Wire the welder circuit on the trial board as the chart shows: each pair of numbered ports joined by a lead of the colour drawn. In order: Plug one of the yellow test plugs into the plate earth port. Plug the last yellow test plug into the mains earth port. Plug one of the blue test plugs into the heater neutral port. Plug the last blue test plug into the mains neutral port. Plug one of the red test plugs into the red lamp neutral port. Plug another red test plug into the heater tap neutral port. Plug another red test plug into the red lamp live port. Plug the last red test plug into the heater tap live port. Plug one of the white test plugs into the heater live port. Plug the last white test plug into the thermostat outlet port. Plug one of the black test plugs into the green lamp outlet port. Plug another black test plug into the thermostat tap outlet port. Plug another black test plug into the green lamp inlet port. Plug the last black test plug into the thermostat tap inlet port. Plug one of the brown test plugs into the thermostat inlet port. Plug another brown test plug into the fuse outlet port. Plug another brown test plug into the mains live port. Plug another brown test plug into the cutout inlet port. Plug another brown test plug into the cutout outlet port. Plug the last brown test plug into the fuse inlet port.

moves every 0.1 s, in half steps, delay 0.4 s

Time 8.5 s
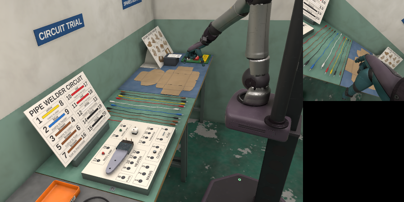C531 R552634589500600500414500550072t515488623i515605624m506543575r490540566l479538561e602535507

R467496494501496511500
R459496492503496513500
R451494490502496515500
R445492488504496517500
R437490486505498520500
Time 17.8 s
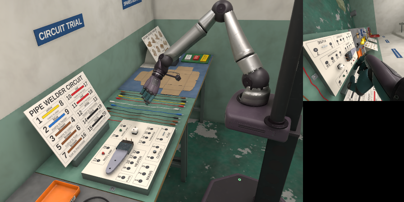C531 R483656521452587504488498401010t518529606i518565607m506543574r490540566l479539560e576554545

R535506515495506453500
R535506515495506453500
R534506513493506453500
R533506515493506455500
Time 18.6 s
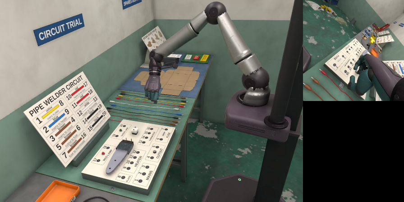C531 R496659525503600498480499402010t518529606i518565607m506543574r490540566l479539560e566557541

hold
hold
hold
R512502519498506500500
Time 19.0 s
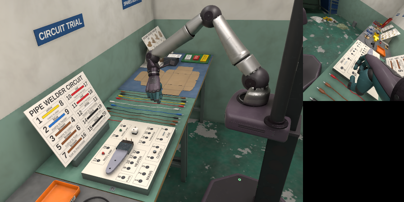C531 R500660527519598495478500402010t518529606i518565607m506543574r490540566l479539560e563560541

R520504544497512497500
R536508579497520495500
R544510604498526493500e522506534
R552512620496530493500e527510540
R555512627496532493500
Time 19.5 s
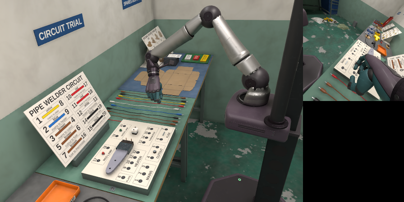C531 R501660528520598495477500403010t518529606i518565607m506543574r490540566l479539560e564560542

R554512629496532493500
R554510629496532493500
R555512627496532493500
R555514625496532493500
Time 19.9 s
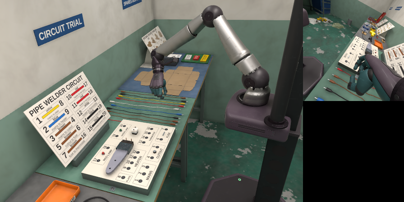C531 R508662544523597490463499407010t518529606i518565607m506543574r490540566l479539560e568561548

R553526618498530493500
R549542609498528493500
R544564589500522494500
R536582569499514496500
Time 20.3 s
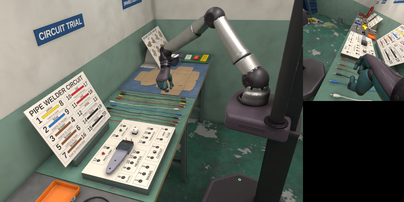C531 R517663566524595483446498416010t518529606i518565607m506543574r490540566l479539560e573566557

R530596547
R521600530e486568538
R516590518e484560529
R512570511
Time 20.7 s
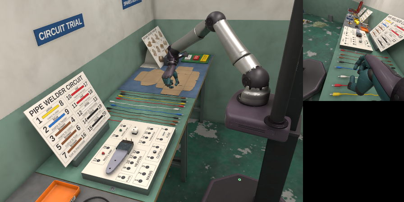C531 R524671583525594477434499425010t518529606i518565607m506543574r490540566l479539560e575574566

R509542506
R504520501
hold
hold
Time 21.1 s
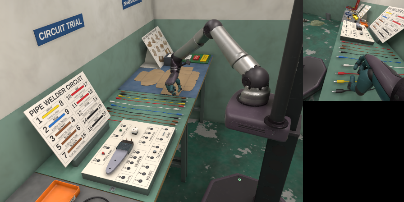C531 R528687589525594476432499426010t518529606i518565607m506543574r490540566l479539560e573585571

hold
hold
hold
hold
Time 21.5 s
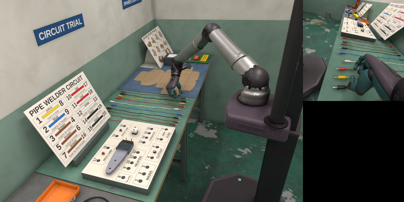C531 R528691589525594477433500426010t518529606i518565607m506543574r490540566l479539560e573586572

R500498498
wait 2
Rt500511506i503493502
Rt499512507
Rt499513506i502493502
Rt501514503i501492501
Rt501509503i500492501
Rt500505503i500492500
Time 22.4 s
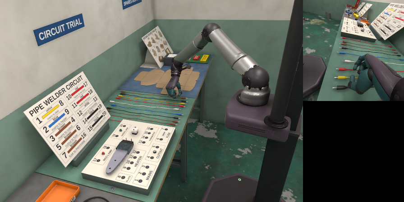C531 R528691589525594477433500426000t517537611i520560609m506543574r490540566l479539560e573586572

Rt500502503i500492500
Rt500501502i500492500
Rt500501502i499492500
Rt499501502i498492500
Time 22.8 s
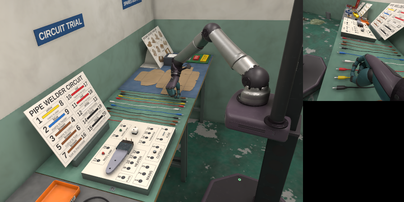C531 R528691589525594477433500426000t517545618i521555613m506543574r490540566l479539560e573586572

Rt499501502
Rt499499502i499492500
Rt500499501
Ri500496500
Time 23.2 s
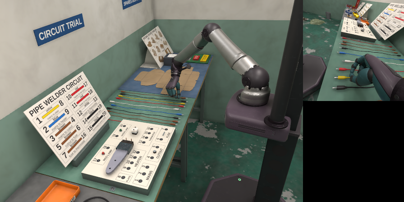C531 R528691589525594477433500426000t516542622i521551617m506543574r490540566l479539560e573586572

R498508500i500499502
R493526502i500501502
R493540504500498500500i500502502
R493542502i500503503
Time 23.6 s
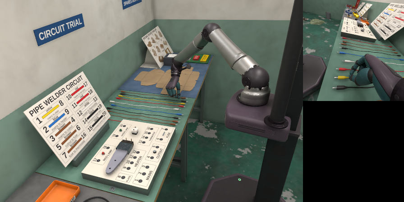C531 R528691589525594477433500426000t515537625i520547619m506543574r490540566l479539560e573586572

R498530501
Ri500504503
R509506496
R523500489
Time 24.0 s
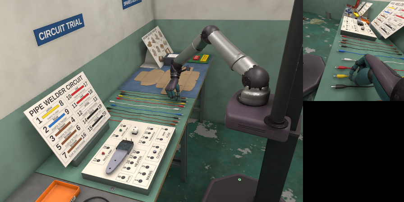C531 R527696590525594477433500426000t515538625i520550622m506543574r490540566l479539560e572591574

R536500486
R543498484
R546498483
R546498483i501501500
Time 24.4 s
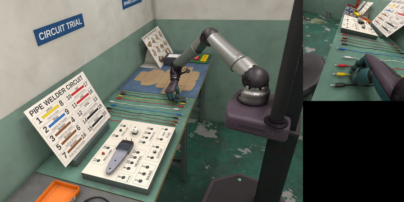C531 R528698589525594477433500426000t515539624i520554625m506543574r490540566l479539560e572592574

R546500483
R546498483
R537498484
R523498489
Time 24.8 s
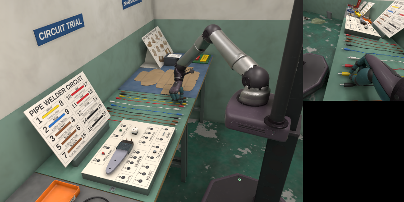C531 R535698587525594477433500426000t515539624i521554625m506543574r490540566l479539560e576588574

hold
hold
R500492500
R498482501
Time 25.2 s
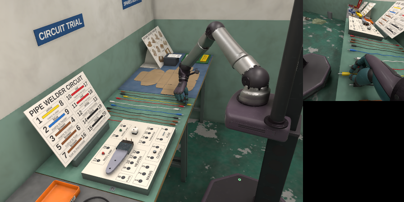C531 R541698585525594477433500426000t515539624i521555625m506543574r490540566l479539560e579584574

R497464503
R499448504
R501448504
R501464502
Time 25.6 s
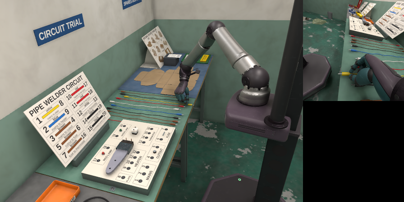C531 R542697585525594477433500426000t515539624i521555625m506543574r490540566l479539560e579584574

hold
hold
hold
R501500496502494500500t501489501i499516502
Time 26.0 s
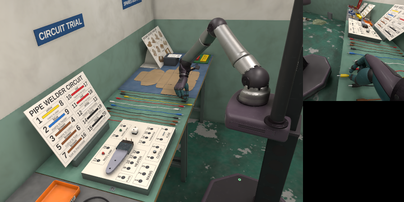C531 R541690586525594477433500426000t515539624i521555625m506543574r490540566l479539559e580579572

R503502495501488502500t502484496i494530494
R502504492503480505500t502481488i494526491e486504497
R504506493502474507500t500484483i496509482e484504496
R502508492504470507500t499490487i499496487
R502508490504468507500t500504492i501491492
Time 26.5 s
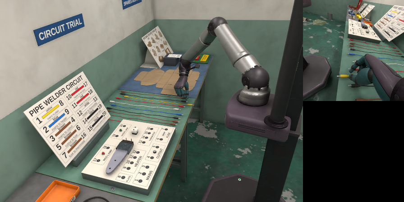C531 R541690586525594478434500425005t515534625i521564627m506543574r490540566l479539560e580579571

R502508490506466508500i501490498
R502506490504468507500t501510499i501492500
R504506493504472507500t500504498i501496498m500500499r500500499l500500499
R503504495503478505500t500498500i501496500m500501500r500500501l501500500
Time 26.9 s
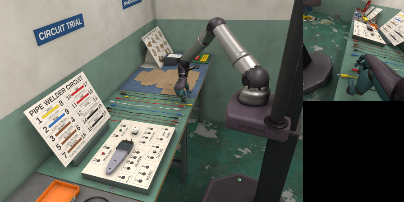C531 R542691585525595483446499416028t516517608i516576609m506543574r490540566l479539560e578580571

Rt500501500i500496499m500501500r500500501
Rt500505498i501489496m500500498r500500498l500500499
Rt500502500i500499500m500499500r500500499l500499500
Rt500504499i500496500l500500499
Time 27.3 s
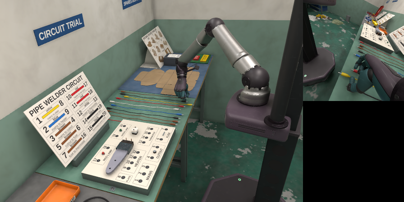C531 R542692584523597490462499408014t517527606i517568607m506543574r490540565l478539559e576580570

Rt500500502i499504503m500500502r500500501l500500501
Rt500500501
R505504497
R510514494497500495500
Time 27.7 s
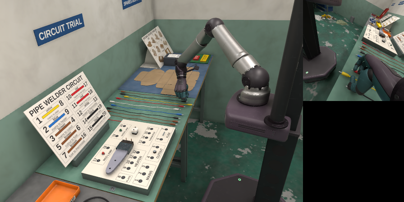C531 R542692584523597491466500406009t517529605i518561606m506543573r490540565l479539559e576580570

R517526490497502489500
R522538487494502484500
R519544488496504484500
R515542491
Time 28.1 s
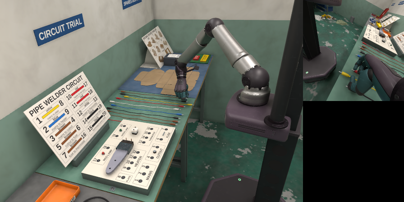C531 R542693584523597491466500406009t517529606i518564608m506543575r490540566l478539560e576580570

R509536496
R505526497
R502518499500500500500
hold
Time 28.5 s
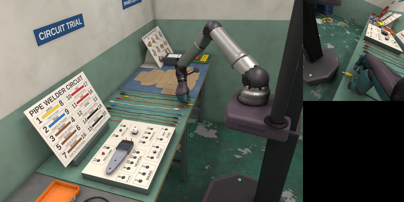C531 R545699582531594488464500407009t517529606i518564608m506543575r490540566l478539560e573586572

hold
hold
Rt501505500i501495500
hold
